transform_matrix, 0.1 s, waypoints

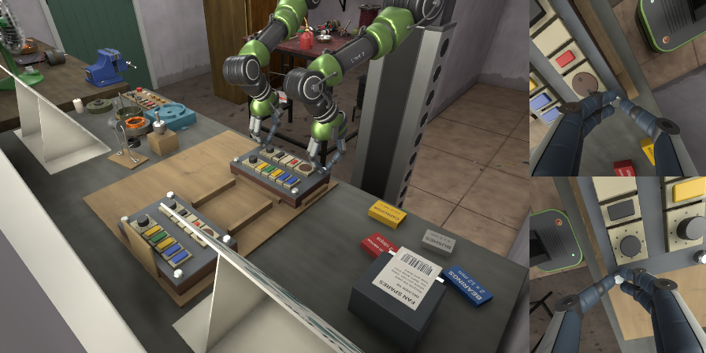R 554 -106 68, 1 0 -100, 99 -15 1, 5, tips 0 -12 146, 12 10 146, -12 10 147. L 551 112 68, 1 -1 -100, -82 58 -1, 5, tips 0 11 145, 12 -10 147, -12 -11 147. Base. Camera 1167 508 558, -57 -58 -59, -70 72 -3
right matrix: 0.151 0.988 0.011 0.554 0.989 -0.151 -0.003 -0.106 -0.001 0.012 -1.000 0.068; gripper: 0.005; thumb: 0.000 -0.012 0.146; index: 0.012 0.010 0.146; middle: -0.012 0.010 0.147
left matrix: -0.577 -0.816 0.010 0.551 -0.816 0.577 -0.012 0.112 0.004 -0.015 -1.000 0.068; gripper: 0.005; thumb: 0.000 0.011 0.145; index: 0.012 -0.010 0.147; middle: -0.012 -0.011 0.147
base: 0.000 0.000 0.000

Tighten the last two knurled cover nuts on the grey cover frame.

right matrix: 0.831 0.557 0.003 0.554 0.557 -0.831 0.001 -0.104 0.003 0.001 -1.000 0.067; gripper: 0.002; thumb: 0.000 -0.009 0.145; middle: -0.012 0.009 0.146
left matrix: -0.991 -0.135 0.005 0.552 -0.135 0.991 0.000 0.113 -0.005 0.000 -1.000 0.068; gripper: 0.003; thumb: 0.000 0.009 0.145
